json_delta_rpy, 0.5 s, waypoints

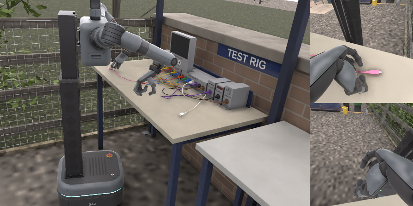R 279 -436 990, 4 -47 -88, -97 19 -15, 18, tips 17 23 108, 26 71 109, 6 44 75, -13 40 67. L 210 437 867, -32 36 -88, 51 84 16, 13, tips 17 -26 108, 26 -67 109, 6 -44 75, -13 -41 66. Base. Camera -25 -1766 1568, 24 88 -41, 97 -23 7

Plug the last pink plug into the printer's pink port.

{"right": {"position": {"x": 1.2, "y": 1.0, "z": 0.1}, "thumb": {"thumb_x": 0.1, "thumb_y": -0.2, "thumb_z": 0.0}, "index": {"index_x": -0.3, "index_y": 0.2, "index_z": 0.0}, "middle": {"middle_x": 0.0, "middle_y": 0.0, "middle_z": 0.1}, "ring": {"ring_x": 0.0, "ring_y": 0.0, "ring_z": -0.1}}, "left": {"position": {"x": -5.9, "y": 4.9, "z": -1.5}, "rotation": {"roll": 0.0, "pitch": -0.2, "yaw": -1.0}, "grip": 0.13, "thumb": {"thumb_x": 0.0, "thumb_y": 0.2, "thumb_z": 0.0}, "index": {"index_x": -0.4, "index_y": 0.3, "index_z": -0.1}, "middle": {"middle_x": 0.0, "middle_y": 0.2, "middle_z": 0.3}, "ring": {"ring_x": -0.2, "ring_y": 0.3, "ring_z": 0.0}}, "base": {"forward": -0.1, "left": 0.0, "turn_left": 0.0}}
